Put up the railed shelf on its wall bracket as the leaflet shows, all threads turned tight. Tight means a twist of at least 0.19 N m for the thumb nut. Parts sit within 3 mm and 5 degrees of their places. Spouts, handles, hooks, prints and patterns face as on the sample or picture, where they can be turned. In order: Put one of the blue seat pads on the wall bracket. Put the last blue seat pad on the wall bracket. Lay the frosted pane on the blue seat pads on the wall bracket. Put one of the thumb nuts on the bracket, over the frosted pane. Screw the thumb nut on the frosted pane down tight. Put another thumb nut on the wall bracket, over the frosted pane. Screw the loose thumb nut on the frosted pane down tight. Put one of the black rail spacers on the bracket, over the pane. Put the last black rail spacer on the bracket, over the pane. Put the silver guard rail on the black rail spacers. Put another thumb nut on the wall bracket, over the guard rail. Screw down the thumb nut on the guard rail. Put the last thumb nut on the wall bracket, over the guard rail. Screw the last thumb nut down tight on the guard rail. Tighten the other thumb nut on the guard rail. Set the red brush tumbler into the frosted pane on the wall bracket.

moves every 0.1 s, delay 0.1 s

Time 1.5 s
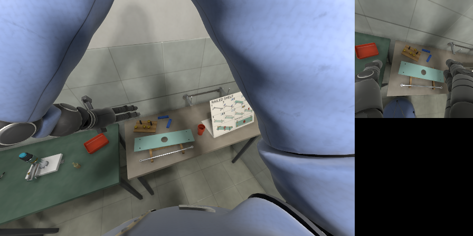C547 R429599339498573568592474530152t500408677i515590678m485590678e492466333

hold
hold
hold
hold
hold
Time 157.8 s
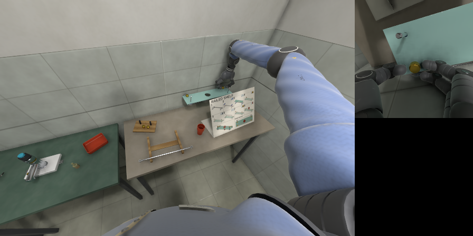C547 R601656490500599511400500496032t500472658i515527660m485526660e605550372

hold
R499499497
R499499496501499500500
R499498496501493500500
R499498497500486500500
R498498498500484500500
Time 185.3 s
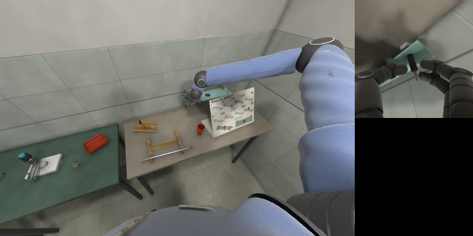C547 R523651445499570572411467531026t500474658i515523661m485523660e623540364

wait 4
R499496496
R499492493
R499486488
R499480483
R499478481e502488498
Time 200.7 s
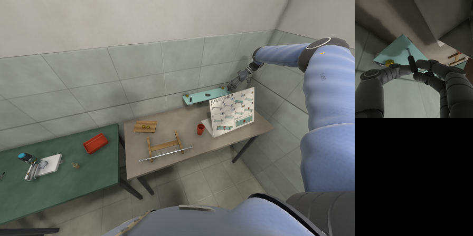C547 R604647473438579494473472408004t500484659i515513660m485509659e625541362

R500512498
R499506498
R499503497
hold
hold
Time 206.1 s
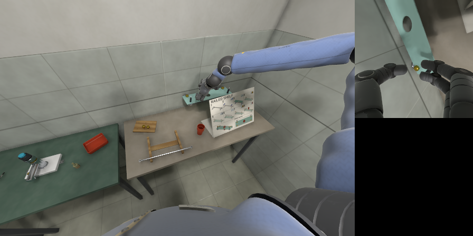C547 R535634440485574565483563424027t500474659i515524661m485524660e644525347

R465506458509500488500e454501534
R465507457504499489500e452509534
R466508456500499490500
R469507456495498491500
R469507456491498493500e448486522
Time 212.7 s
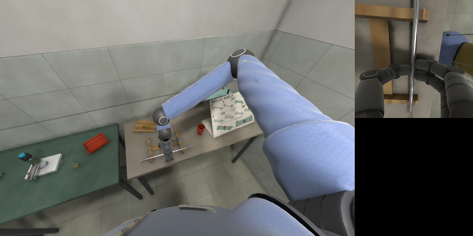C547 R480691341500600499530499405005t500484658i515511660m485511660e566554382

R500487499
R500483499
R499479499
R499480498e501484499
R499485499
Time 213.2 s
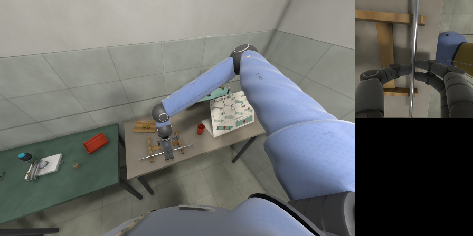C547 R480685341500600499530499405005t500484658i515511661m485511660e567550382

R499491499
hold
hold
hold
hold
R499494500
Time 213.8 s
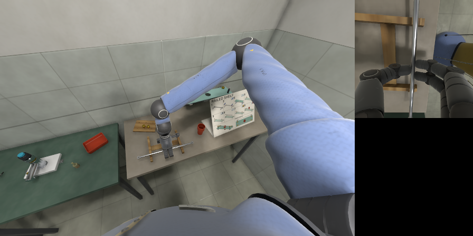C547 R480679341500600499530499405005t500484658i515511661m485511660e567544381

R500488503
R500480510
R501474517
R502469527
R503467536e522473494
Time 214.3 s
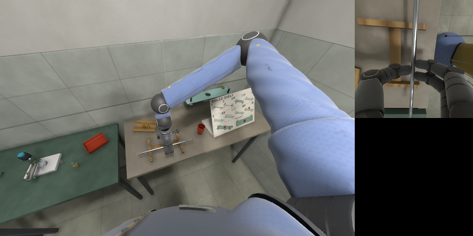C547 R480672346500600499530499405005t500484658i515511661m485511660e571538381

R505469541e522474493
R506471543e520479493
R508473546500499500500e520483493
R509475547e517484493
R511478546e515486493
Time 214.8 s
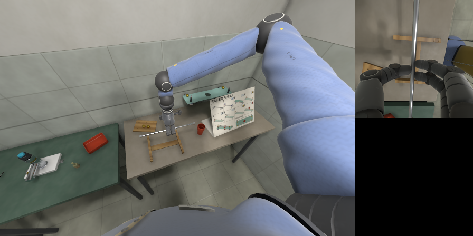C547 R483656369500600499531499405005t500484658i515511661m485511660e582526377

R512479546
R513479547
R515480547501499500500
R517482546
R519483545e506491496
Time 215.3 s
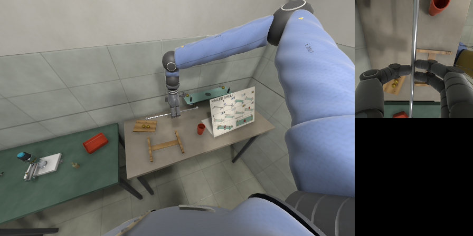C547 R491644398500600498532499405005t500484658i515511661m485511660e590518373

R521484545
R523484544
R526486543501499499500
R528487541
R531489539e507497497
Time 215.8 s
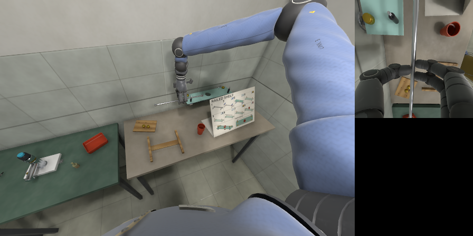C547 R502637421500600498533498405005t500484658i515511661m485511660e593514372

R534490538e507497497
R537490535e508499497
R540492532501499500500e509500497
R542494528
R545496525
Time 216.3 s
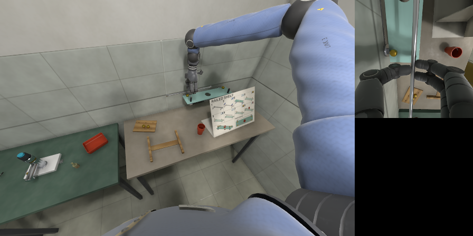C547 R524632444500600499534499406005t500484658i515511661m485511660e599512369

R547497522
R548499518
R549501514501499499500
R548503511e515505495
R542504507e512505496
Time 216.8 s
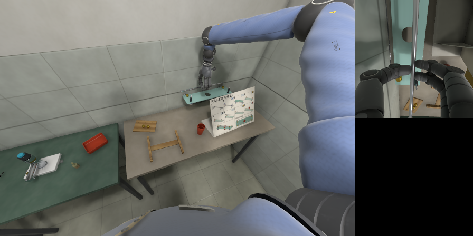C547 R551633455500600499535499406005t500484658i515511661m485511660e608514366

R533504504e510506497
R522504502
R512503501
R505502499i500493496m500495498
hold
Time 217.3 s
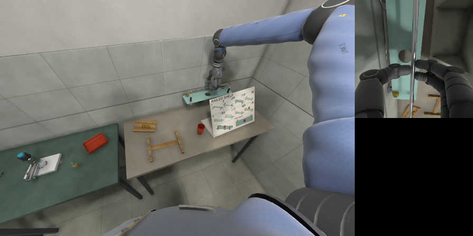C547 R564636458500600499535499406005t500484658i515511661m485511660e612515364

hold
hold
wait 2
R498497498
hold
hold
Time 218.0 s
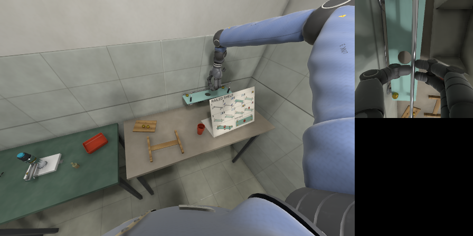C547 R565636458500600499535499406005t500484658i515511660m485512660e613515364

hold
R500501498
R500505497500501500500
R501508496
R501509496500501500500
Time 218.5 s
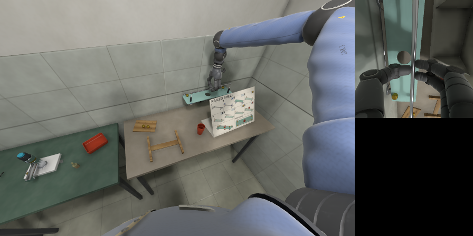C547 R565639457500600499534499406005t500484658i515511660m485512660e614517364

R500507496
R499505498
R499503499
R499503498
R499503498
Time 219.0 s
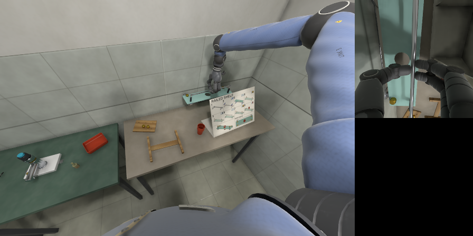C547 R565643457500600499533499406005t500484658i515511660m485512660e614519364

R499502499
R499500499
hold
hold
R499501499
R499504499t500506497m500494497
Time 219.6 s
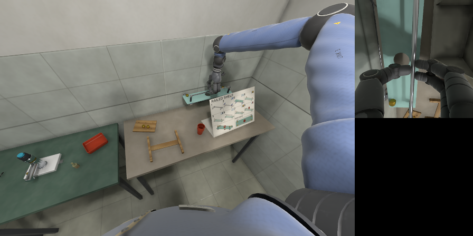C547 R565644457500600499533499406005t500484658i515511660m485512660e614520365

R500506498
R500505498
hold
hold
hold
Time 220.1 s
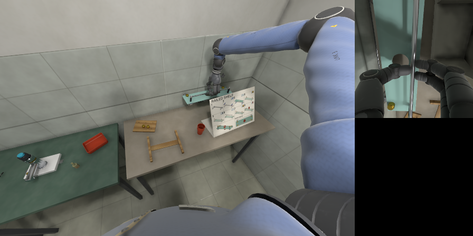C547 R566647456500600499533499406005t500484658i515511660m485511660e614522365

hold
R499498499t500505498i500495497m500495498
Rt500502499i500498499m500498499
Rt500499500i500501500m500501500
Rt500498500i500502500m500502500
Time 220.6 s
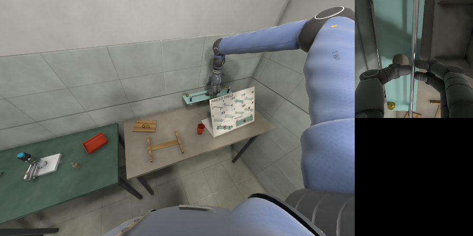C547 R566647457500600499533499406006t500483659i515511661m485512660e614522365

Rt500497500i500503500m500504500
Rt500496500i500504500m500504500
Rt500489500i500514500m500513500
Rt500490501i500514500m500513500
Ri500511499
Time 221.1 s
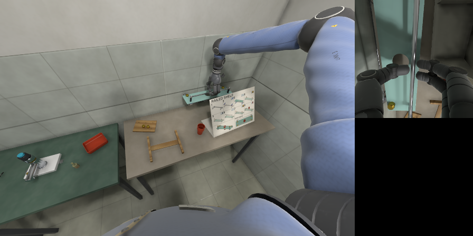C547 R566647457500600499533499406023t500475659i515520661m485520661e614522365

Rt500497500
hold
Rt500500499
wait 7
R499495498
R499490498
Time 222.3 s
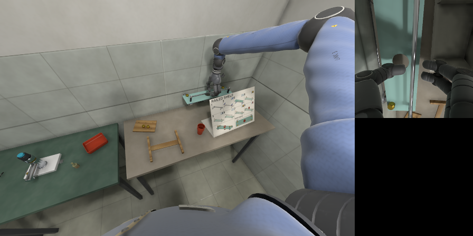C547 R566647457500600499533499406035t500470658i515528660m485528661e614521365

R499482499
R499476499
R499473498
R499474498e496487498
R499480499e495492500
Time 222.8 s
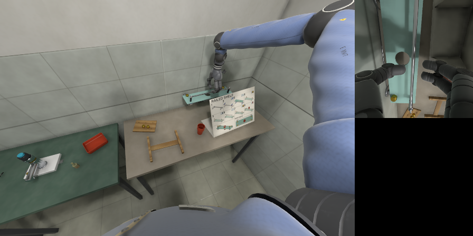C547 R566636457500600500533500406035t500470658i515528660m485528661e615515363

R498487499e495498502
R499494499
hold
hold
hold
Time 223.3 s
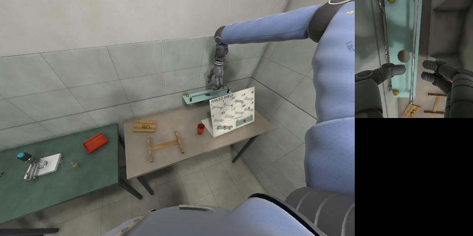C547 R566632457500600499533499406035t500470658i515528660m485528661e614514363

R494498496
R488499494
R478500490501501500500
R469500486502501501500
R461501482506501502500
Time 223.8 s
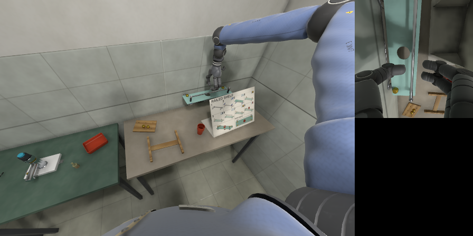C547 R561632455500600500533500406035t500470658i515528660m485528661e614514363

R457503480511501503500e514504494
R458504479515502504500e520506491
R459503479517502506500e522509490
R460505479517502507500
R459505481518502507500
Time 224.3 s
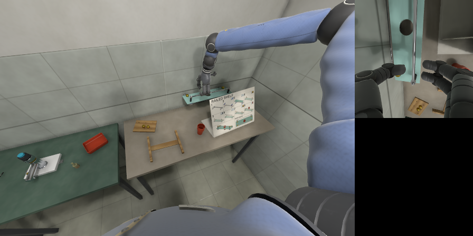C547 R539635445495598521530522407035t500470658i515528660m485528661e622515359

R459507481518502506500
R459507481518502506500e504516502
R458508480518502507500e499516505
R457509479517502507500e493519509
R455510478516502507500e486521513
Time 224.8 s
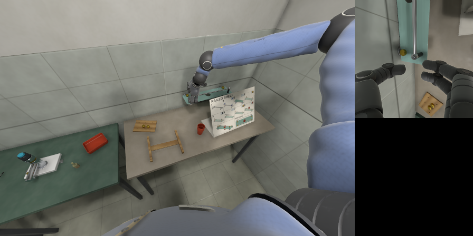C547 R517639436485584552521554419035t500470658i515528660m485528661e625521360

R453512478516502507500e478523517
R453512479512502506500
R452513479506502504500
R451513480498502502500
R452513480491502499500e447503520
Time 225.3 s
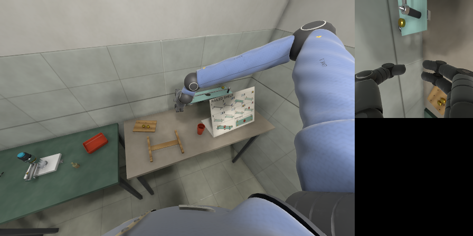C547 R489646423480569570511572432035t500470658i515528660m485528661e602532372

R454513481486502498500e444499518
R455513482484502497500e448499514
R458514484482502496500
R460514485482503496500
R461515486482503496500
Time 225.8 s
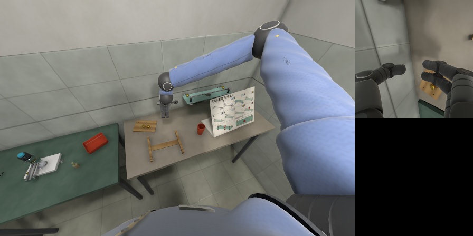C547 R468654414485584552511553416035t500470658i515528660m485528661e579532379

R461516486482502496500
R463518486481502496500
R464520487482502496500e453517503
R466524488483502495500e450520501
R468525489484502496500
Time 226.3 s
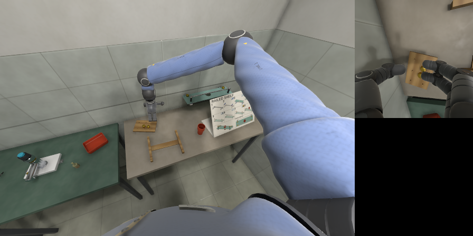C547 R446666405495598517509518402035t500470658i515528660m485528661e548541381

R474526490488502497500
R481525493492501498500
R489520495496501499500
R495512497
R498506498500500500500
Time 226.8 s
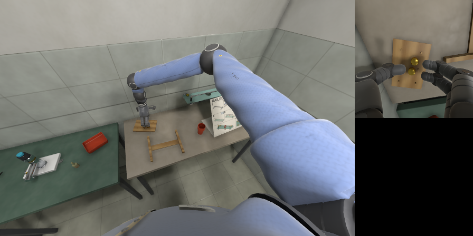C547 R436678401500600500507500400035t500470658i515528660m485528661e535550380

hold
hold
hold
R500502499
R500506499
R500513499
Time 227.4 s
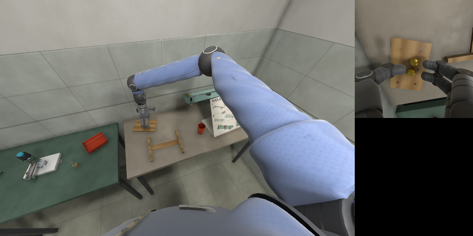C547 R436681401500600500507500400035t500470658i515528660m485528661e534553380

R499518499
R499519499
R499517499
R500512499501500500500
R500507499
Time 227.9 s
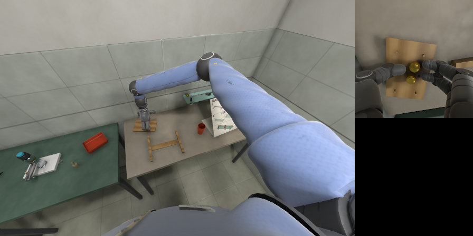C547 R436689401500600499507499400035t500470658i515528660m485528661e533558380

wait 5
R500499499
R500500499
hold
hold
Rt500505500i500496500m500496500
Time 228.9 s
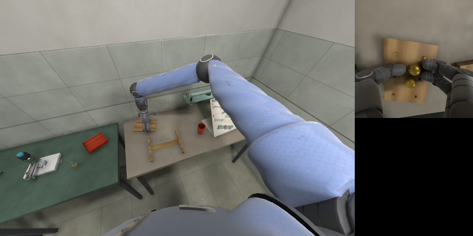C547 R436692401500600500507500400035t500470658i515528660m485528660e533560380

Ri500495500m500495500
Rt500505500m500495500
Rt500503500i500495500m500495500
Rt500502500i500495500m500495500
Rt500502500i500495500m500495500
